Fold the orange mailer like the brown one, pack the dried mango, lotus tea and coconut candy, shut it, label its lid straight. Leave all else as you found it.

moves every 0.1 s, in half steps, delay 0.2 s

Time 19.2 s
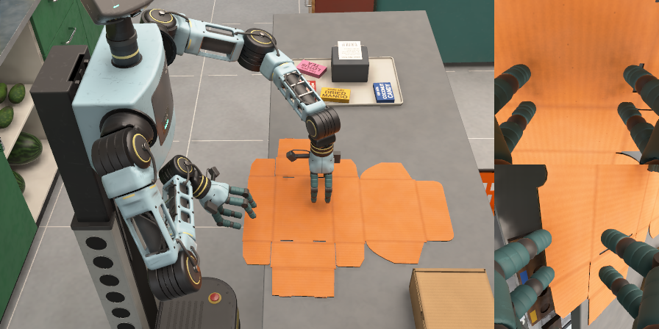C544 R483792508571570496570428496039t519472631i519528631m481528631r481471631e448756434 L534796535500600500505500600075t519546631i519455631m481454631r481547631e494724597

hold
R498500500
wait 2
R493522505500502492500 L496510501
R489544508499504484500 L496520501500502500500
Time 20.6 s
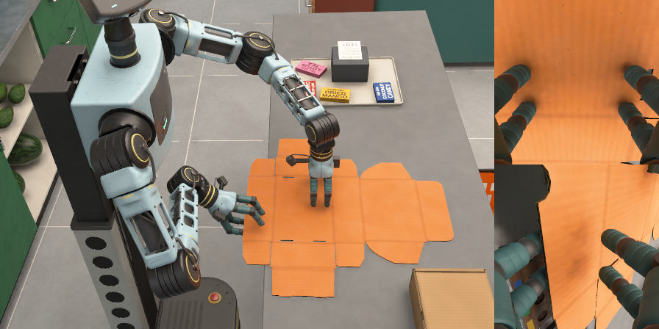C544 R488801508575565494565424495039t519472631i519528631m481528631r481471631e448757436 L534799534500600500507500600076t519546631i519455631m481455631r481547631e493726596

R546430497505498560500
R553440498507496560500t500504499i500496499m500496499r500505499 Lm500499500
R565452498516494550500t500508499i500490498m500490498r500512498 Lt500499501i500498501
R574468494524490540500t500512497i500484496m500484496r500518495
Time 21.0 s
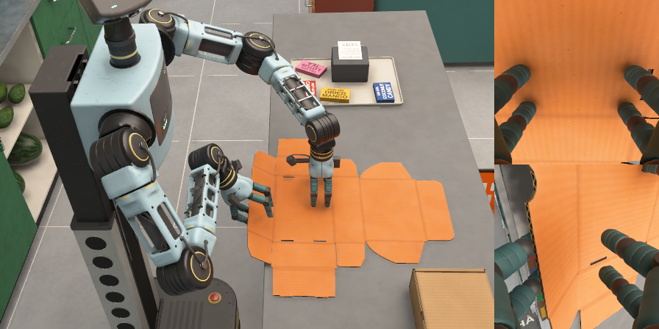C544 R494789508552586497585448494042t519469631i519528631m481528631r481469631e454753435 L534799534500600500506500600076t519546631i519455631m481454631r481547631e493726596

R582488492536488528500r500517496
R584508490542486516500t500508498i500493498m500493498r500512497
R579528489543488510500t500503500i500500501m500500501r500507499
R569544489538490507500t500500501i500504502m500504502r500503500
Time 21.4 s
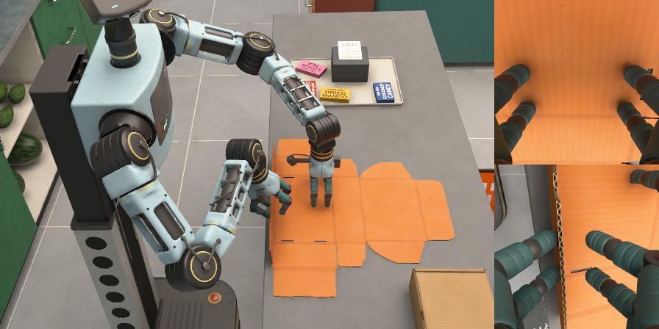C544 R505785507530595511595470493019t519479629i519514628m481514628r481478630e458750434 L535799534500600500506500600076t519546631i519454631m481454631r481546631e493726596

R548538493527494505500t500491502i500515503m500514503r500490502
R522522496515498503500r500488503
R486502501506500511500m500510502r500488503e500494492 Lr500500501
R456490504502500520500i500505501r500490503 L498516502r500501500
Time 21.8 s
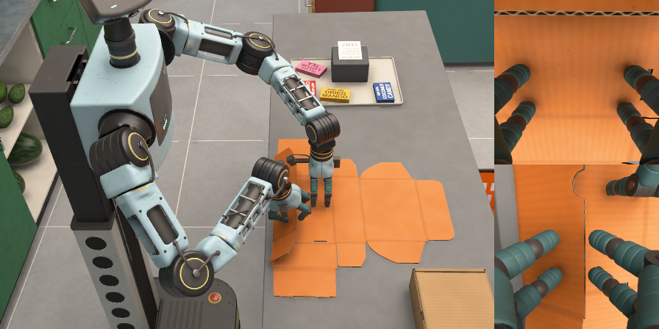C544 R515789506525592532597476493028t519476630i519521630m481521630r481477629e456748429 L534799534500600500507500600076t518546631i519454631m481454631r481546631e493726596

R430488505502500522500r500494502
R418494506501500518500r500498501
R436502504r500501500 Lt500499500
Rr500505499
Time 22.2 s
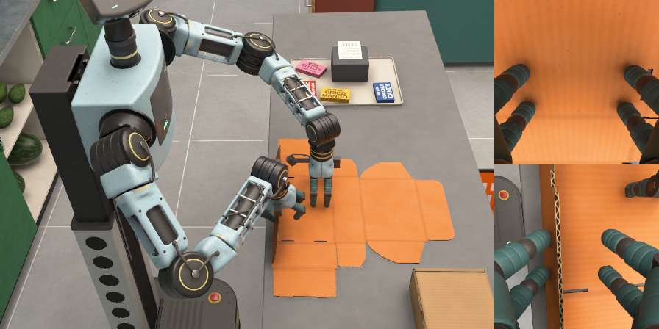C544 R508788507516593533599486492040t519472631i519528631m481528631r481466632e456747427 L534799534500600500507500600076t518546631i519454631m481454631r481546631e493726596

Rr500505499
Rr500505499
hold
hold
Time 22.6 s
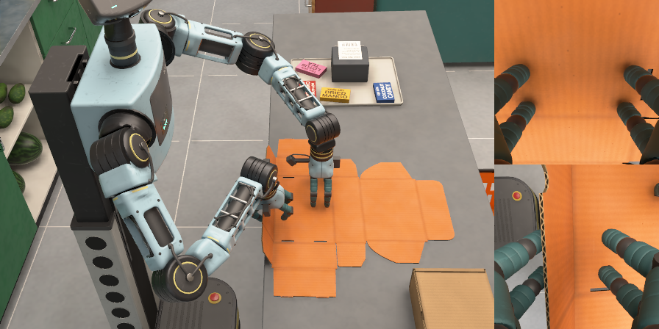C544 R501789507513593533599489492041t519472631i519528631m481528631r481470631e453747426 L534799534500600500507500600076t518546631i519454631m481454631r481546631e493726596

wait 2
R500502502 Lt500498500
Lm500500501r500500501
hold
R500500502
Li500499500
Lm500501500
Lr500501501
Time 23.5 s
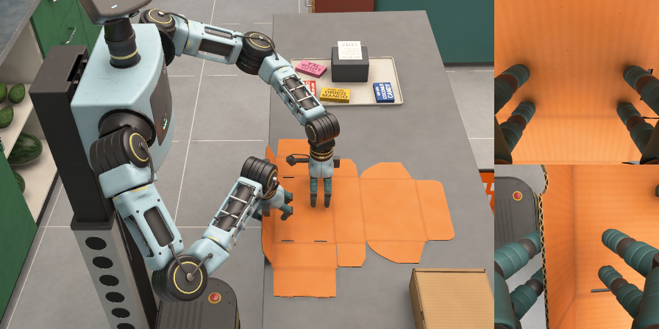C544 R501789507513593533599489492041t519472631i519528631m481528631r481472631e453747426 L534799534500600500507500600076t518546631i519454631m481454631r481546631e493726596

R496502499499498494500t500512500i500488500m500488500r500511500
R487502494499496486500r500512500
R478504490497496476500t500501499i500497499m500496499r500502499
R471504487496494470500t500505497i500489495m500488495r500511496 Lt501500501
R474504491497496474500t500519493i500472488m500472487r500527488
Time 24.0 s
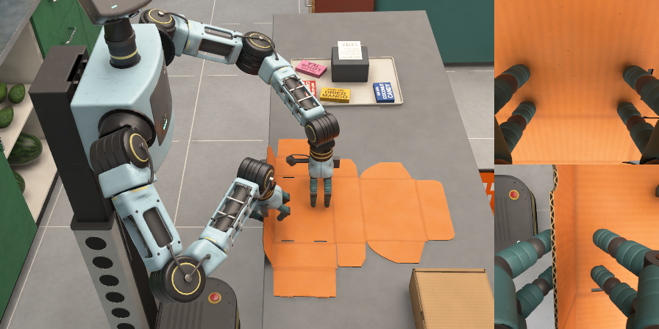C544 R501789507515593533599487493026t519479631i519521631m481521632r481479631e452747425 L534799534500600500507500600075t518545631i519454631m481454631r481546631e493726596

Rt500528488i500462479m500462478r500538479
R494500499t500499503i500502504m500503504r500493504
Rt500497502i500503503m500501502r500501501 Lr500500499
Rt500508497i500488494m500487493r500516492
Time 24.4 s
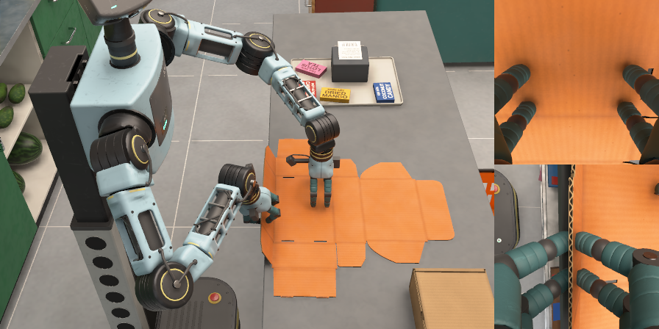C544 R497790505528590532596472496000t519491627i519504626m481505626r481492627e446746421 L534799534500600500507500600075t519545632i519454631m481454631r481546632e493726596

Rt500522488i500471480m500470480r500533479
Rt500521488i500470478m500469478r500532478 L491494506
Ri500472480 L477458508t500501500e502478530
Rm500471479 L465418511
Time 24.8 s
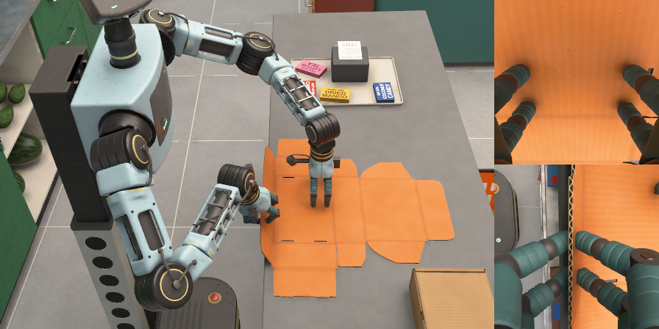C544 R497790505528590532596472496000t519492628i519504627m481505627r481492628e445746420 L534799534500600500508500600075t519545631i519454631m481454631r481546631e493726596

L458386512i500501500
L449386520498488498500t500490500i500511500m500511500r500487501
L439402530498472498500i500512500m500512500
L433430542496452499500t500489500i500511500m500511500r500488500
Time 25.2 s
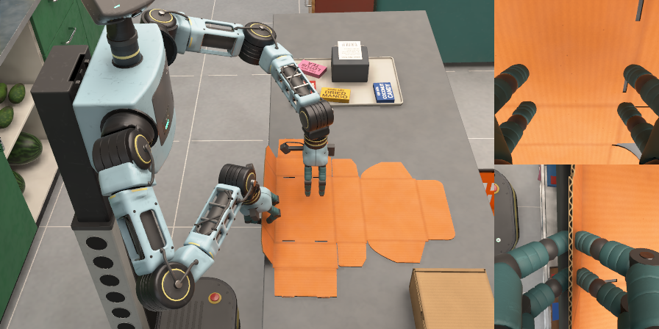C544 R497790505528591532596472496000t519492628i519504627m481505627r481492628e445746420 L530787535500600500507500600076t519546632i519454631m481455631r481546631e494722602

L428462549494436499500t500497500i500502500m500501500r500499500
L427486553491426498500t500492498i500513498m500513498r500488498
L427500555491420496500t500495500i500505500m500505500r500495500e454504580
L427502555489420496500i500505500
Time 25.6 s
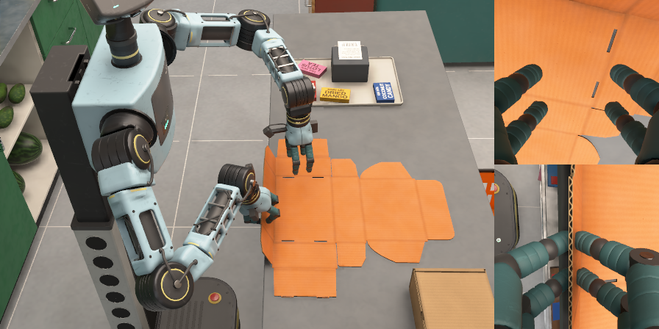C544 R497790505528590532596472496000t519492628i519504627m481505627r481492628e445746420 L519776542503600497480503598055t519535632i519464631m481465631r481535631e491718613

L427502553489420496500t500490498i500513497m500513497r500487497
L427502553489420498500t500499500i500501500m500499500r500501500
L427504553491420498500m500498500r500502500
L439524544493434497500i500494501r500506501
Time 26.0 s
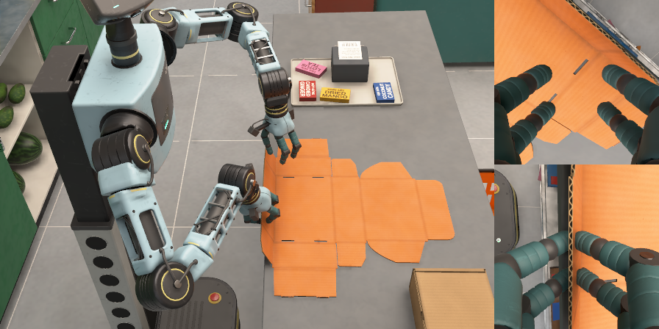C544 R497790505528591532596472496000t519492628i519504627m481505627r481492628e445746420 L508776550508599493439510579035t519526630i519475630m481476630r481524630e483719626

L461560528496458499500
L482574514498494500500
L497558507500532500500
L505530507500558500500
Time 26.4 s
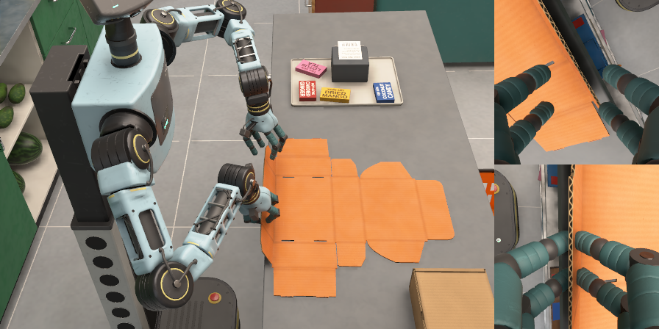C544 R497789505528591532596472496000t519492628i519504627m481505627r481492628e445746420 L499782557512599493416514553042t519529631i519471631m481471631r481529631e474721635

L511510506500572500500
L517502505500576500500e507480503
L522498500500578500500
L524498497500578500500
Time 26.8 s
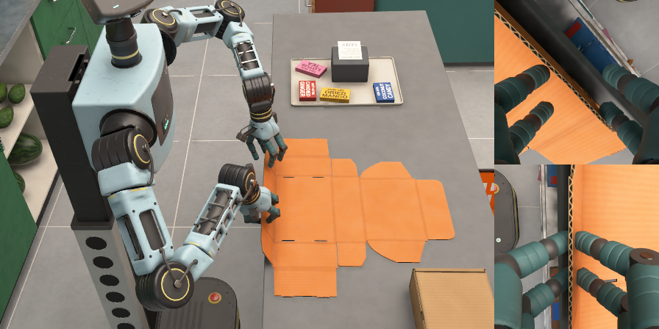C544 R497790505528591532596472496000t519492628i519504627m481505627r481492628e445746420 L499788558509599490432514572042t519529631i519471631m481471631r481529631e472722636

Rr500532477 L524498495500578500500
L523498492500576500500
L524496485500572498500i500501500
L527492470500558498500
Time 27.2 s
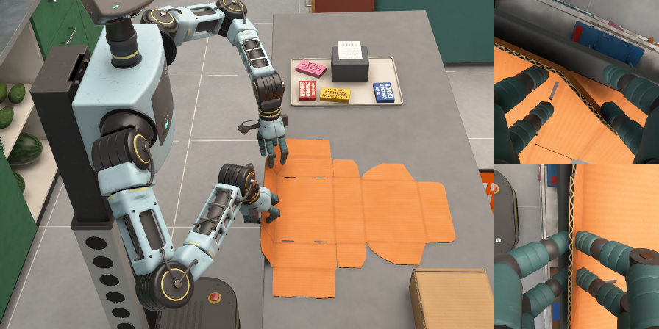C544 R497790505528591532596472496000t519492628i519504627m481505627r481492628e445746420 L504787558503599487475514596044t519529631i519469631m481471631r481530631e474720635

L534482453500536498500i500502500
L537476436i500501500r500498500
L536474424
L523482420
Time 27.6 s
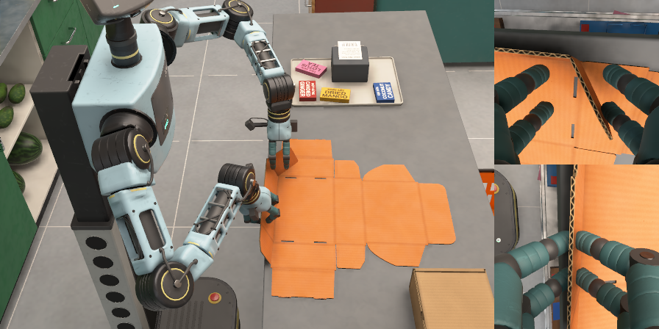C544 R497790505528591532596472496000t519492628i519505627m481505627r481492628e445746420 L509786553499599486505514599043t519529631i519470631m481471631r481531631e479719631

L503492420e540506435
L475504425e530510443
L451514436t499498499r500501500e520512455
L446518453r500501500e509516472
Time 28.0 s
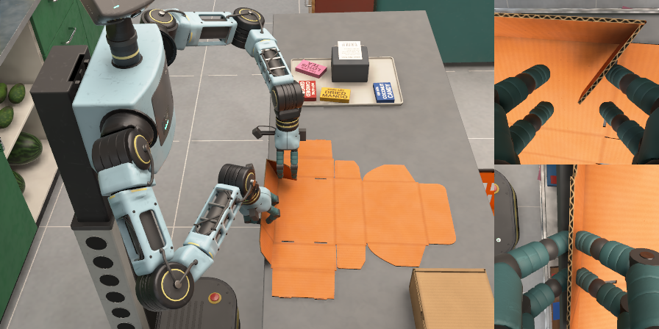C544 R497790505528591532596472495000t519492628i519504627m481505627r481492628e445746420 L513783541499599486506514599044t519531631i519471631m481471631r481529631e487721620

hold
L492484491
L524442497t500499500
L536424497
